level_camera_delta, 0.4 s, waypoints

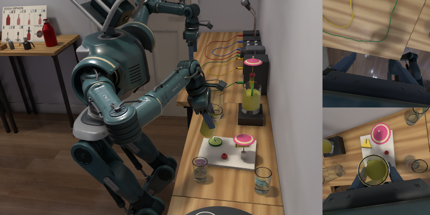R 126 588 945, 35 94 7, -18 14 -97, 55. L 114 560 1531, 0 100 0, -24 0 -97, 110. Base. Camera 742, -4 49 87, 100 8 0

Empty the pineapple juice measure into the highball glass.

R483477596509494509489 L500500500 B500500500
